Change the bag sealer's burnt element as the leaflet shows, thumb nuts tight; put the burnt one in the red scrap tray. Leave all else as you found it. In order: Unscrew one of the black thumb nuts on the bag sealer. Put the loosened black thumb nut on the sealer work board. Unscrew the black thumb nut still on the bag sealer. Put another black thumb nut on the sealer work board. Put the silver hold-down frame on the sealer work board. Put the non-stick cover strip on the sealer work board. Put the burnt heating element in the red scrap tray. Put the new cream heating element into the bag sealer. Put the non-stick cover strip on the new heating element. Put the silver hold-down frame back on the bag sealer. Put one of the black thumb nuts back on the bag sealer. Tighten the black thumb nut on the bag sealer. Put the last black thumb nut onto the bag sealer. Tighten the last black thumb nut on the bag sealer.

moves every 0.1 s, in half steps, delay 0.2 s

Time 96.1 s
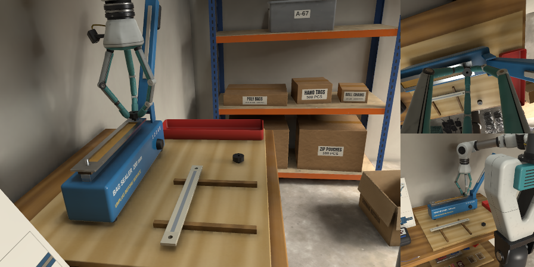C521 R459554429500600500567500575019t500484698i513508698m486509698e532462477

R502496496500348500500
R502496496500350500500
R502496496500350502500
R502496496500350502500e500504504
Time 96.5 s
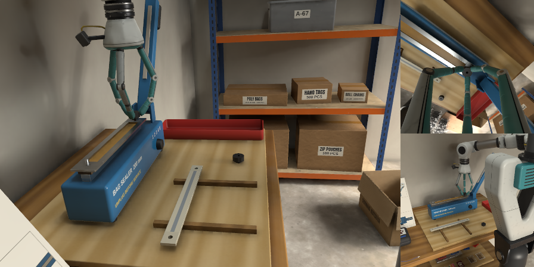C521 R459554429500600500495500600019t500484698i513508698m486509698e532463477

R502494496500348500500
R502494496502348500500
R502492496500356500500
R502492498500398500500
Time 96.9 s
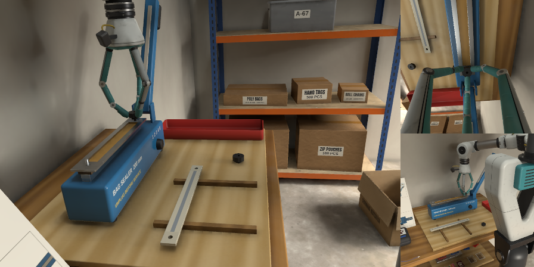C521 R459554429500600500420500560019t500484698i513508698m486509698e532464478

R502492498500446500500
R502494498
hold
hold
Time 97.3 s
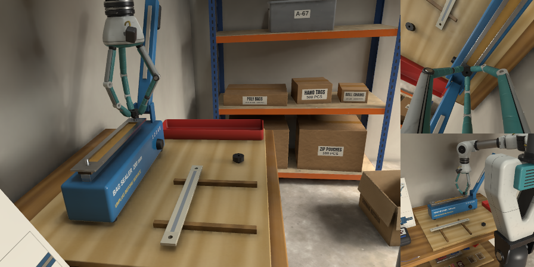C521 R459553429500600500400500509019t500483698i513508698m486509698e532464478

R504482498t500526490i467479482m534477481
R508468497500508500500t500522492i472482486m528480485
R529464495500540500500t500518494i476484489m524482488
R553474491500576500500t500516495i478487490m521484490
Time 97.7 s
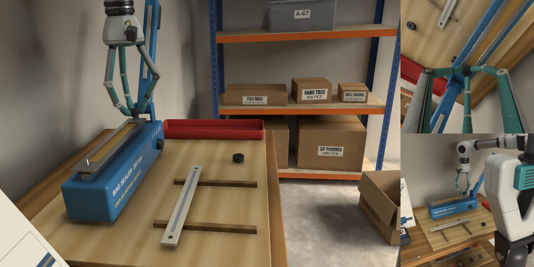C521 R459551429500600500400500510019t500483698i513508698m486508698e532464478

R576490488500610500500t500515496i481488492m520486491e530480539
R586506487500626500500t500514496i483489493m518487492e534482542
R590520485500634498500t500513496i484490493m517488492
R592536485498636498500i484491494m516489493
